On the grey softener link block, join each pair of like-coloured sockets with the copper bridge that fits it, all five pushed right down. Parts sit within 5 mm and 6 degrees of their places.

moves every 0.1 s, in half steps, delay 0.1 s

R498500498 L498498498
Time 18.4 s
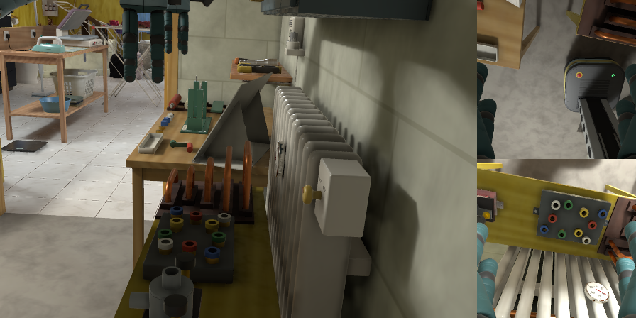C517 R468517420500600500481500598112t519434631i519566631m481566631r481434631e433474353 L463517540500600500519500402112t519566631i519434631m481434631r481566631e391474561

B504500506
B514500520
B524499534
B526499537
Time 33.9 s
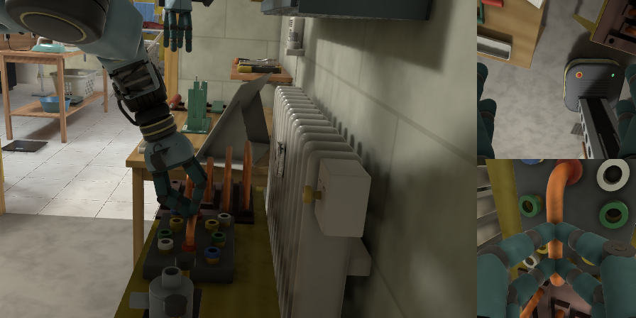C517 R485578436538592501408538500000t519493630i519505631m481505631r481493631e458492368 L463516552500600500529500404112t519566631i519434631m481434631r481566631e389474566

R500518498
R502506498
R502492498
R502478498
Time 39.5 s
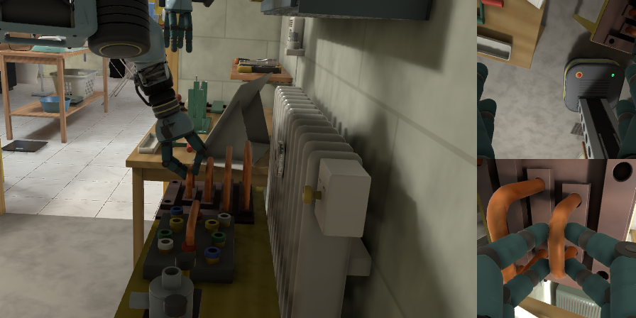C517 R479581496537593500407537500009t519488630i519513630m481514630r481488630e457501425 L463516552500600500529500404112t519566631i519434631m481434631r481566631e389474566

R498466498
R498472498i500484493
hold
R500490498
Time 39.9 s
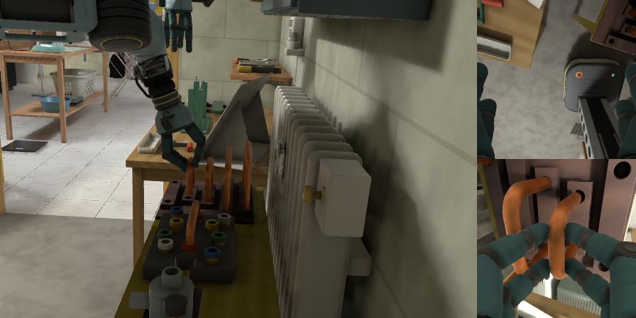C517 R479576496538593500407538500009t519488630i519513630m481514630r481488630e458498424 L463516552500600500529500404112t519566631i519434631m481434631r481566631e389474566

hold
Ri500485494r500514494
hold
hold
R499480496
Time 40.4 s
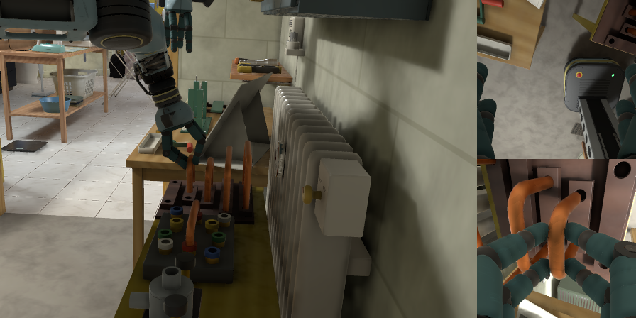C517 R479575496537593500407537500009t519488630i519513630m481514630r481488630e458498424 L463516552500600500529500404112t519566631i519434631m481434631r481566631e389474566

R499460492500502500500
R500432482500512500500
R500416472500522502500
R505416459500534502500
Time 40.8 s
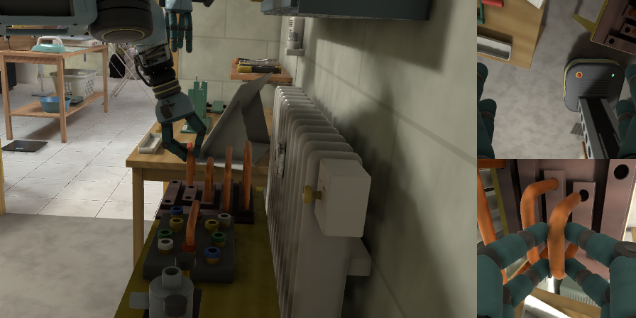C517 R479569495537593499407537503009t519488630i519513630m481514630r481488630e458495422 L463517552500600500529500404112t519566631i519434631m481434631r481566631e389474566

R506430451500542502500
R507450445498548500500i500486494m500486494r500513494
R507464445498548500500
R509476442500550500500
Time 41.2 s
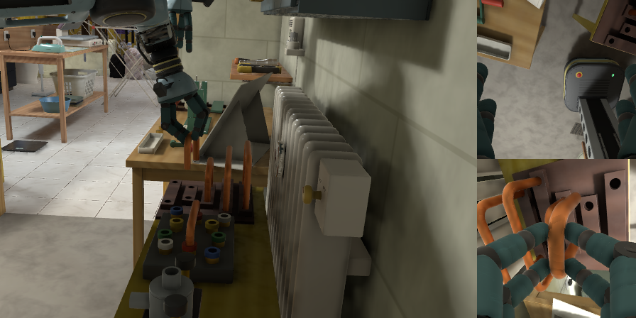C517 R480558487536593491410537523009t519488630i519513630m481514630r481488630e459489418 L463516552500600500529500404112t519566631i519434631m481434631r481566631e389474566

R509484442500550500500
R509492442500550500500
R507496443500548502500
R509500442500548502500
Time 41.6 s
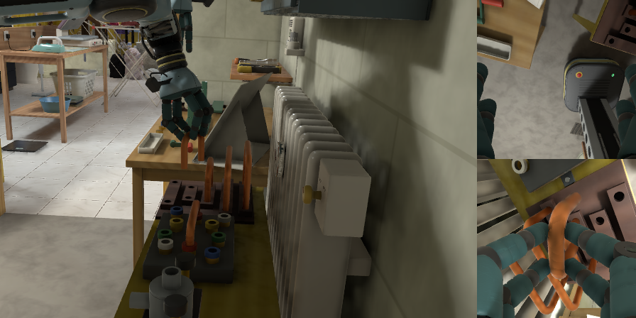C517 R482556478532593482419537546009t519488630i519513630m481514630r481488630e460487414 L463516552500600500529500404112t519566631i519434631m481434631r481566631e389474566

R507502443500548502500
R508502440500550500500
R509502442500548500500
R509504442500548500500e505498473
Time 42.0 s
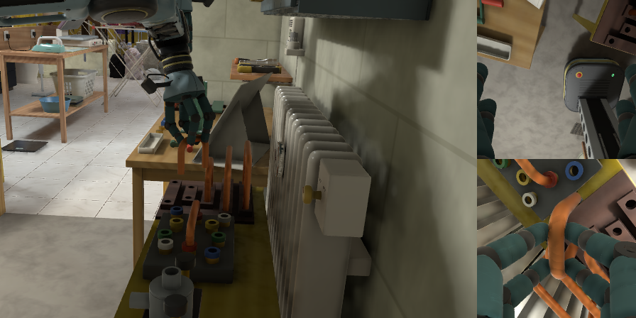C517 R483556469526593475434536566009t519488630i519513630m481514630r481488630e462488409 L463516552500600500529500404112t519566631i519434631m481434631r481566631e389474566

R509504442500548500500
R509506442500548500500
R509506442500550500500
R508510440500550500500
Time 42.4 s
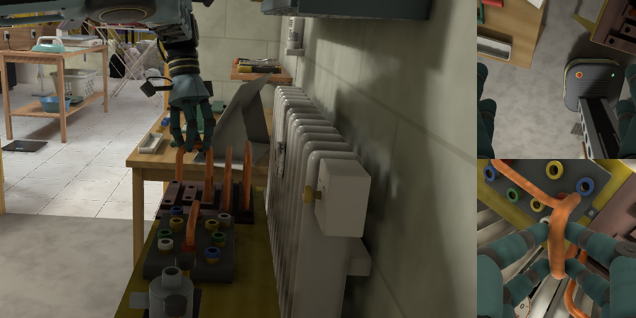C517 R485557460518593469454536581009t519488630i519513630m481514630r481488630e463488404 L463516552500600500529500404112t519566631i519434631m481434631r481566631e389474566

R508514440500550500500
R508518440500548500500
R507524443500548500500
R507534445500546500500
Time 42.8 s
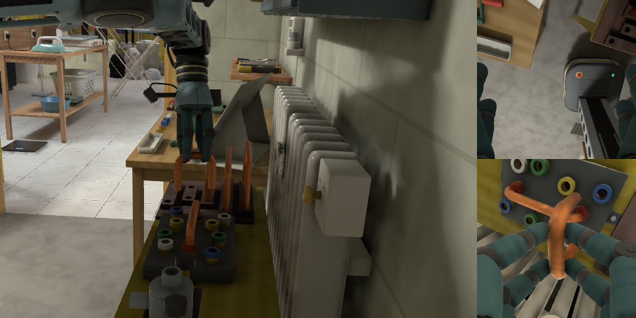C517 R486560451509593466478535591009t519488630i519513630m481514630r481488630e463489399 L463516552500600500529500404112t519566631i519434631m481434631r481566631e389474566

R508546449500542500500
R505552459500532500500
R502550471500522500500
R500534486
